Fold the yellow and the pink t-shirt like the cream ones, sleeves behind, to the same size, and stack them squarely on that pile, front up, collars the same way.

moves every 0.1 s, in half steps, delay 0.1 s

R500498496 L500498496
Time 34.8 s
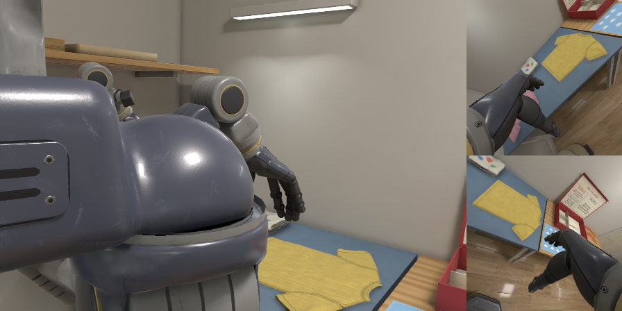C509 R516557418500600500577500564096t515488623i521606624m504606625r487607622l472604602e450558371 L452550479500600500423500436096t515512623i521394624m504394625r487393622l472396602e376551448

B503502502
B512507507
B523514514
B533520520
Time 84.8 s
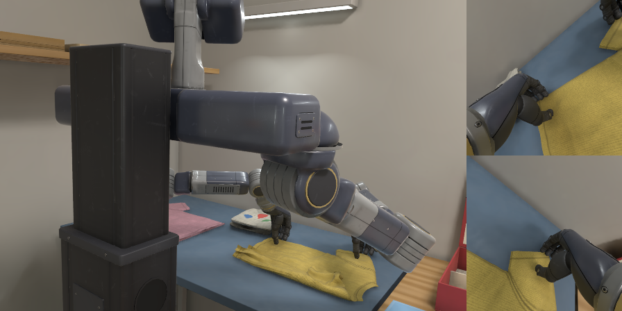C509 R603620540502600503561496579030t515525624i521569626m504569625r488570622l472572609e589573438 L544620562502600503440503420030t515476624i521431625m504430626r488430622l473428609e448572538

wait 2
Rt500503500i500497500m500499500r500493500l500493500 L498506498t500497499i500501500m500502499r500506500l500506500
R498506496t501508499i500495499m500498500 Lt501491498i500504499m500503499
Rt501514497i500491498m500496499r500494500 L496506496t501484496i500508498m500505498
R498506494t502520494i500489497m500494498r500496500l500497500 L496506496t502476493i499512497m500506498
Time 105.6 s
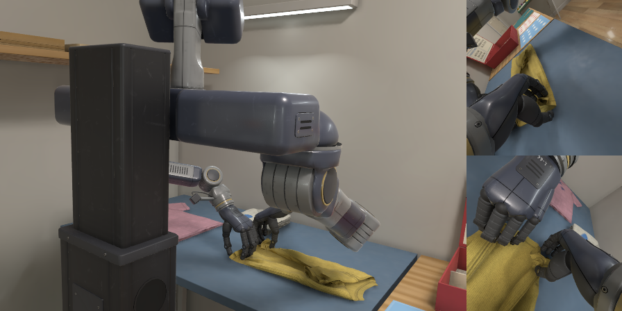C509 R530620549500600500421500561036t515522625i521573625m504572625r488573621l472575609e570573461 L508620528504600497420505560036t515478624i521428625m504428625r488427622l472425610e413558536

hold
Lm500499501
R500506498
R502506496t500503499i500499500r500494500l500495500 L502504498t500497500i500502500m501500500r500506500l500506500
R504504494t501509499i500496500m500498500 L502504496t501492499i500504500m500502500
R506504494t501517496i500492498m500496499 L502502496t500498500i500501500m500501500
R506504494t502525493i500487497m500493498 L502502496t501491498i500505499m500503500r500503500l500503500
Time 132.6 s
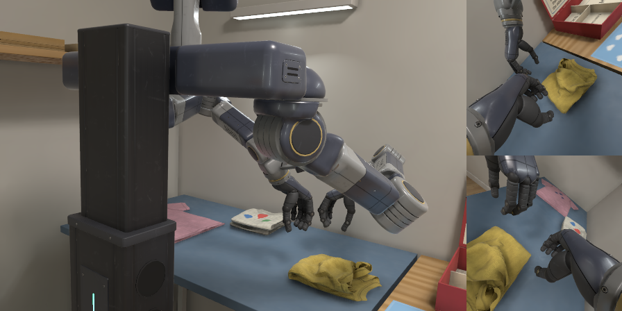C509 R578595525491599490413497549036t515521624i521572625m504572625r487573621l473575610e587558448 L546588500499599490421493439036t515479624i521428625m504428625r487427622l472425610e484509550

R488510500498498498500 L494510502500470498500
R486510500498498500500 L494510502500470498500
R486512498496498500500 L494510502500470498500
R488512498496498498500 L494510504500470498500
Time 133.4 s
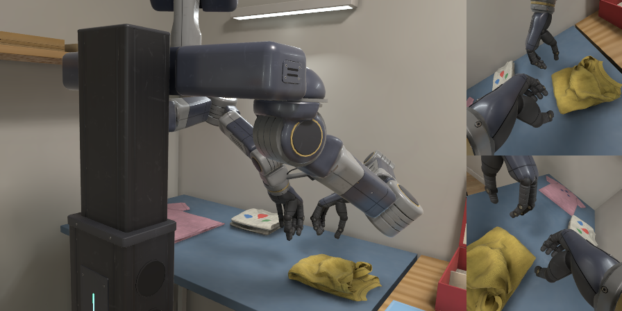C509 R573601524494599485412501547036t515521624i521572625m504572625r487573621l473575610e586559449 L544594501509599490460495408036t515479624i521428625m504428625r487427622l472425610e492516545

R488512498498498500500 L496514502498470498500e514522488
R488512498496498500500 L496514502498470498500e512520490
R486512498496498498500 L496514502500470498500
R486512498 L496516502500470498500
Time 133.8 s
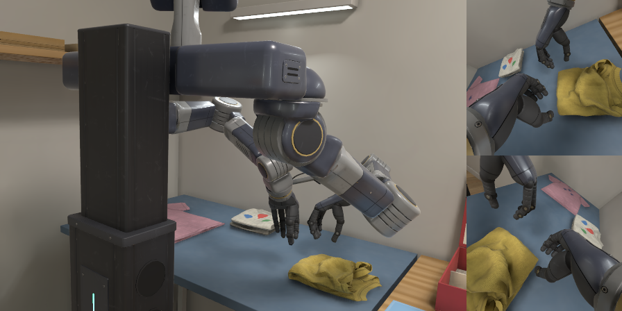C509 R571604524494598482411503545036t515521624i521572625m504572625r487573621l473575610e585560450 L544597502512599491480494402036t515479624i521428625m504428625r487427622l472425610e495520542

R488512498498500498500 L496518500498470498500
R488510496496498498500 L498518500498470498500
R488510496 L500518502500470498500e512520486
R488510498498498500500 L500518500500472496500e512514486
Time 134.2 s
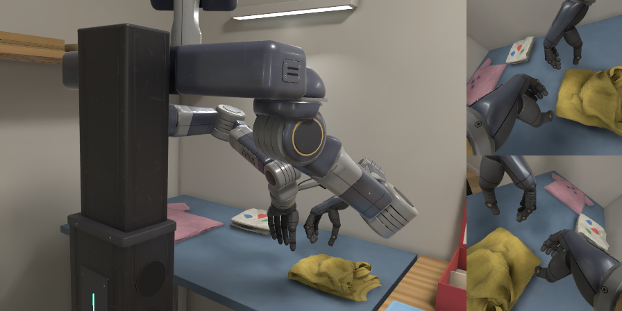C509 R569606524495598480410505544036t515521624i521572625m504572625r487573621l473575610e584561450 L544601502515599494503493400036t515479624i521428625m504428625r487427622l472425610e498526539

R490510498496500500500 L502520498500474496500e510520486
R490510498 L506520498500476498500
R490508498498498498500 L508522500500480498500
R490506496 L508520500502482498500
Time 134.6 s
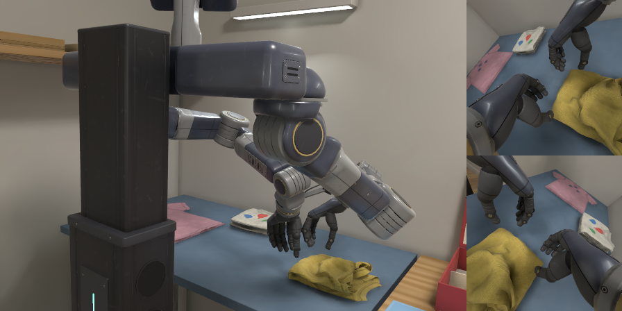C509 R567609523496598478410506544036t515521624i521572625m504572625r487573621l473575610e583562451 L546606502518598497521493403036t515479624i521428625m504428625r487427622l472425610e500531536

R492506496 L506518498502484498500
R494506498498500500500 L504514498500486498500
L504510498500490498500
R496500498 L502506500500492498500
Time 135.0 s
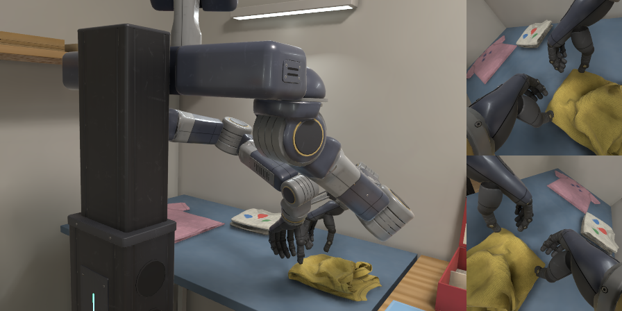C509 R566610523496597477410507543036t515521624i521572625m504572625r487573621l473575610e582562451 L548610502520598500532493405036t515479624i521428625m504428625r487427622l472425610e502534533

R496500498 L500504500
hold
hold
hold
R498504500 L496502500
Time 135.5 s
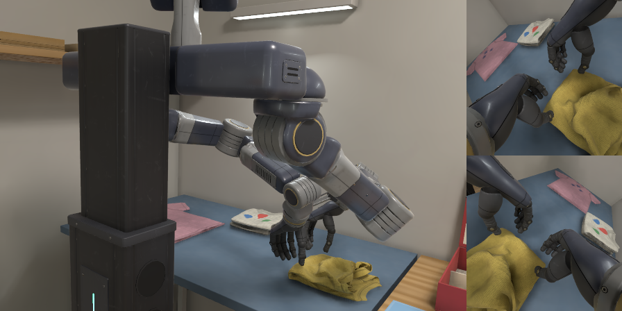C509 R566610523496597477410507543036t515521624i521572625m504572625r487573621l473575610e582563451 L548610502520598500534493406036t515479624i521428625m504428625r487427622l472425610e502535532

R498508500 L496508500
R496512498 L496514500
R496516498 L498516500
R498518500 L498516502e502500498
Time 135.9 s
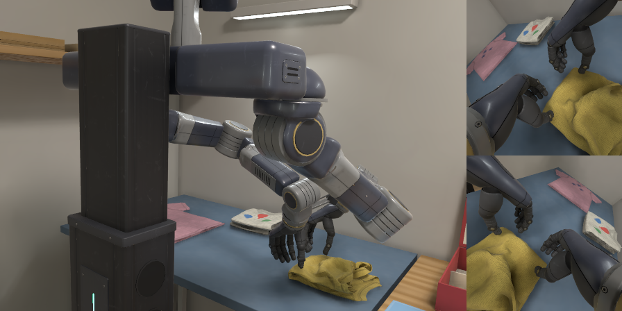C509 R566614523496597477410507543036t515521624i521572625m504572625r487573621l473575610e582564451 L548614502520598500533493406036t515479624i521428625m504428625r487427622l472425610e502537532

R498518500e500496506 L496518502e502502500
R498518500 L496516500
R498516500500500498500 L496516500
R496514500 L496514502
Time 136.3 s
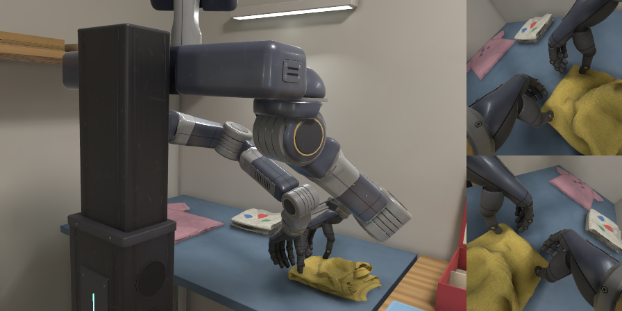C509 R566618523497597477410507543036t515521624i521572625m504572625r487573621l473575610e581564451 L547618503520598500533493406036t515479624i521428625m504428625r487427622l472425610e502538531

R496510498 L498510502
R498504498 L498506500
hold
hold
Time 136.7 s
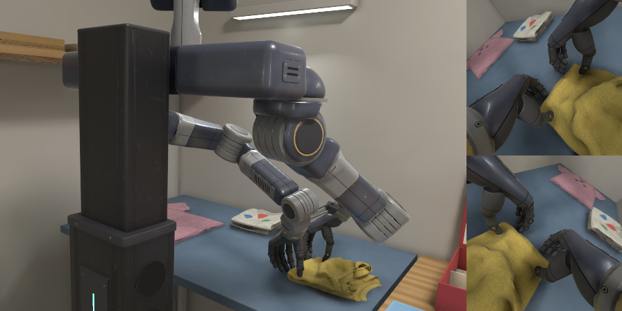C509 R566619523497597477410507543036t515521624i521572625m504572625r487573621l473575610e581564451 L547619503520598500533493406036t515479624i521428625m504428625r487427622l472425610e502539531

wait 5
R498502498t499500500 L498500500
L498502500
Rt499499500 L498504500t500499501
R498502500
hold
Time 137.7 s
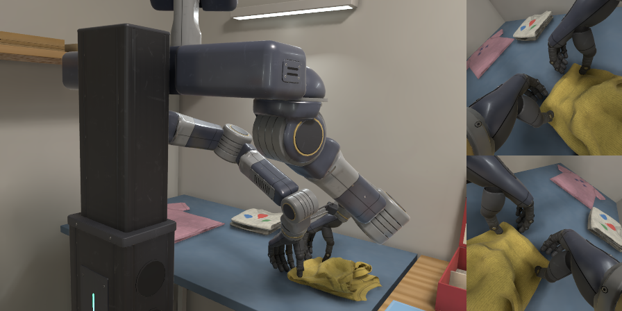C509 R566619523497597477410507543036t515522624i521572625m504572625r487573621l473575610e581564451 L547619503520598500533493406036t515479625i521428625m504428625r487427622l472425610e502539531

L498502500
R498502498
Rt500501500r500496500l500496500 L500502498t500498499i500502500m500502500r500502500l500502500
R500502498t501507499i500498500m500499500r500495500l500495500 L500502496
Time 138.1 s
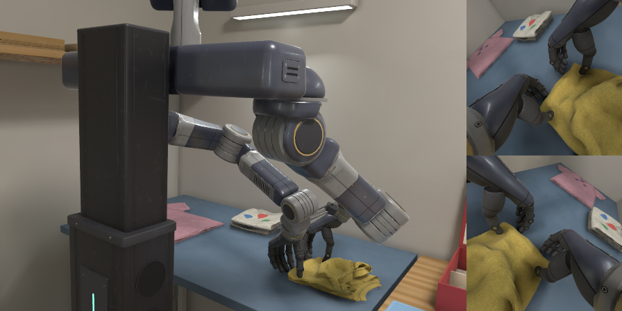C509 R566620523497597477410507543036t515521624i521572625m504572625r487572621l473574610e581565451 L547619503520598500533493406035t515478625i521428625m504428625r487428622l472425610e502539531

R502502496t500504500i500496500m500496500r500497500l500497500 L500504494t500497499i500501500m500501500r500504500l500505500
R504500496t501509499m500498500r500498500l500498500 L500502494t500493499i500501500r500504500
R504500496t501517496i500492499m500495499r500498500l500498500 L500502494t501482496i500507499m500503499
R504502496t502528490i499486496m500492497r500496500l500496500 L500504496t503471490i499514496m500507497
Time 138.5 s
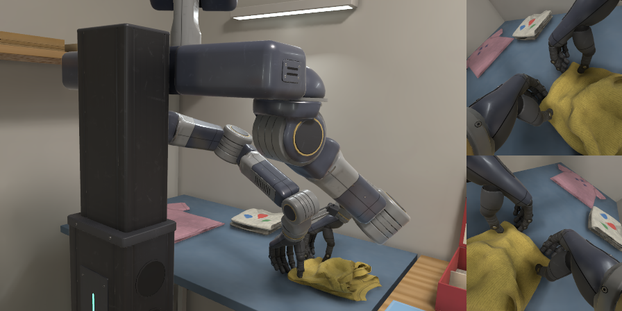C509 R567620522497597477410508543023t516530623i521567625m504569625r488568621l473570610e581564451 L548620501520598500533493406025t516471623i521431625m504430625r488432622l472430610e502540530

R502502496t503530488i499484495m500490497r500496500l500496500 L500502496t503468487i499517495m500510497r500502500l500502500
R502500496t502520492i499487496m500492498r500496500l500496500 L500502494i499514496m500509498r500503500l500504500
R504502496t502516493i500487496m500494499r500497500l500496500 L500502494t502485493i500513496r500504500
R504502496m500494499r500496500l500496500 L500504494m501506499r500504500l500504500
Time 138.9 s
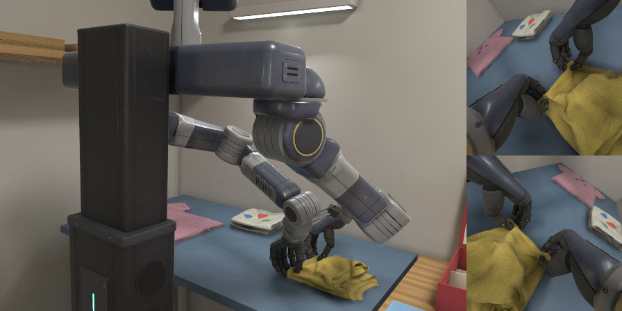C509 R568620521497597477410507543002t517546619i521563624m504563624r488562621l473564610e581565450 L548620501520598500533493406001t517452618i521436624m504436624r488436622l472434610e503540529

R504502496t501516492i500484495m501493498r500496500l500496500 L500504492t502485493i500516495m501507498r500504500l500504500
R504502496t501515493m501493498 L500504492
R506502496t501518491i499482494m501492498r500498500l500498500 L500504492t501484492i499517494m500508497r500502500l501502500
R506502496m500491498r500498500l500498500 L500504492t501483491i499518494m500509497r500502500l501502500
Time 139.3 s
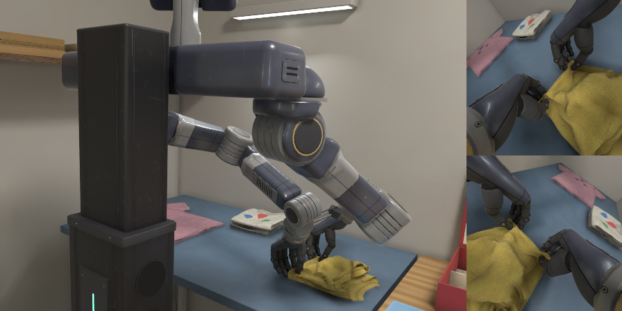C509 R569620521497597477410507543001t518546620i521562625m505561624r488559621l472561610e581564450 L549620500520598500533493406000t518452618i521436625m504437624r488439621l472437610e503540528

R506502496t501520490i499481493m500491497 L500504492
R506502496r500498501l500498500 L500504492
R506502496t501521489i498480492m500491496r500498500 L498504492r500501500l500501500
Rm500490496l500498500 L498504494t502482491i498519493
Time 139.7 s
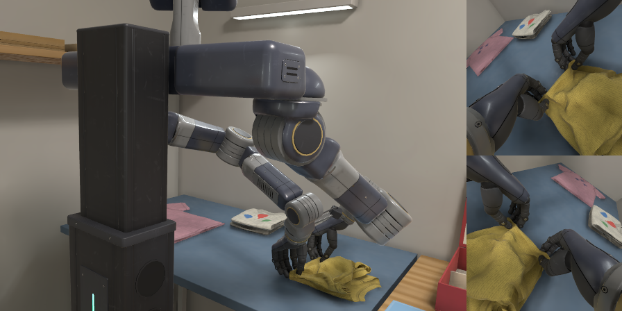C509 R570620520497597477410507543001t518546620i522563625m504560625r488557622l472559610e581564450 L549620499520598500534493406000t518452619i522436625m504438624r488441621l473439610e504541527

Rt501521489 Lm500509497r500501500
Ri500479492r500499500 Ll500501500
Lt502482490m501510497r500501500
R500504500t502521489 Li500520493
Rr500499500 Lr500501500
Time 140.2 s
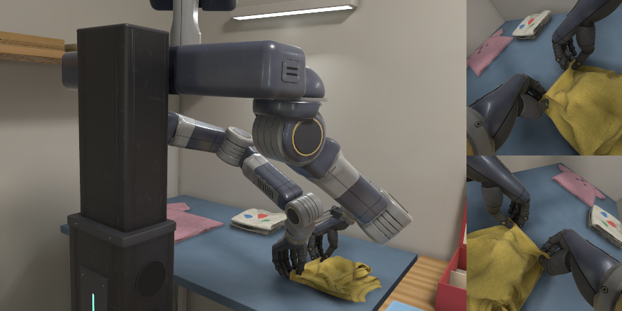C509 R570620520497597477410507543000t518546620i522563626m504560625r488556621l472557610e581564450 L549620499520598500533493406000t518451619i521436625m504438625r488442621l473440610e504541527

Ri498478492 Lt502481490l500501500
Rm501490496l500499500 Lm500510496r500501500
Rt501522488r500499500 Li498520492
Lr500501500
Ri500478491 Li498521492
Rr500499500
hold
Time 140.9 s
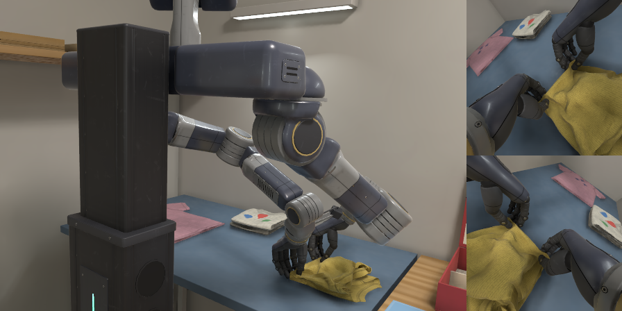C509 R570620520497597477410507543000t519546620i523562626m504559625r488555621l472556610e581564450 L549620499520598500533493406000t517451619i520436625m504438625r488443622l473441610e504541527

Ri497478491m500490496l500499500
hold
Rt500523488
hold
Rm501490496
Ri498477491m501489496r500499500
hold
hold
Rt500524487i496477491r500499500l500499500
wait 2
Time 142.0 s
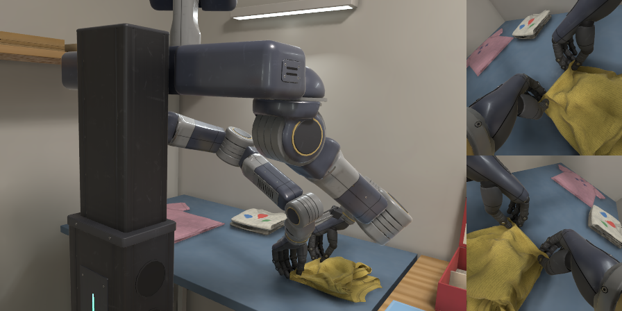C509 R570620520497597477410507543000t519546621i522563626m504559625r487553622l472555610e581564450 L549620499520598500533493406000t517451619i520436625m504438625r488443622l473441610e504541527

Ri498476490r500499500
hold
Rm501489495
hold
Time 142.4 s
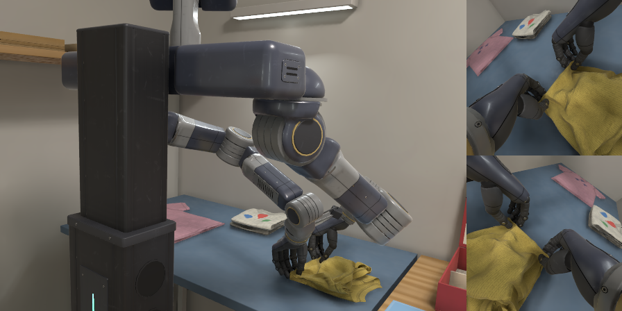C509 R570620520497597477410507543000t519548620i515562626m504558625r487552622l472554610e581564450 L549620499520598500533493406000t517451619i520436625m504438625r488443622l473441610e504541527

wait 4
R502496498 L498496496
R504488496500502502500 L500488494500502500500
R506480496 L502482494t502480489m501510496l500501500
R508474496502504502500 L502476492502504500500
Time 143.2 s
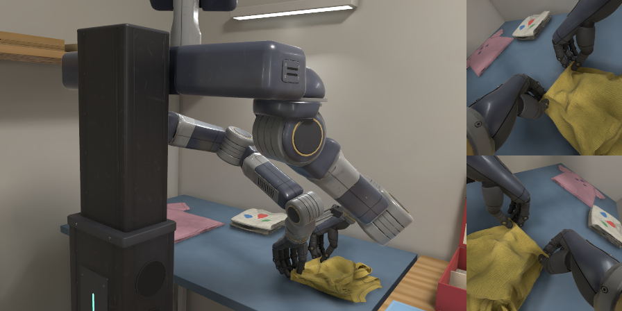C509 R571619520495597477410506543000t519548620i515562626m504557625r487552622l472554610e582564449 L550619498520598500533494406000t517451619i520436625m504438625r488443622l473441610e504540527

R508468496502504504500 L502470492504504502500r500501500
R508462494502504504500 L502464494506504502500m500510496
R510458496504506504500 L504460496506504502500
R510456498504506504500 L504458498506506502500m500511496e508472498
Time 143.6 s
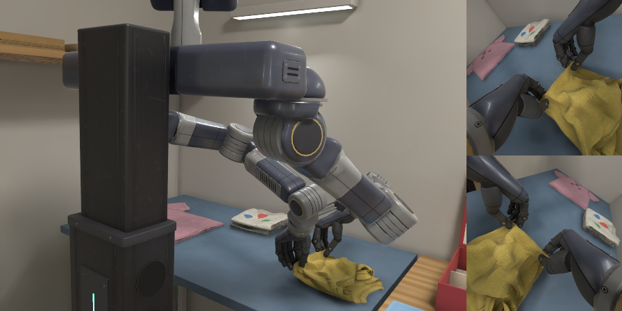C509 R572612518492597478411503546000t519548620i515562626m504557625r487552622l472554610e584563447 L551612498519598503530497405000t517451620i519436625m504439625r488444622l473442610e506536526

R508452498504506506500 L500454500506506502500i501522492e506468502
R508450500504508506500 L498452502506506502500e506470500
R506450504504508506500 L498452506508508502500t502479488i500522492l500501500
R504450506504508506500 L496452508508508502500r500501500
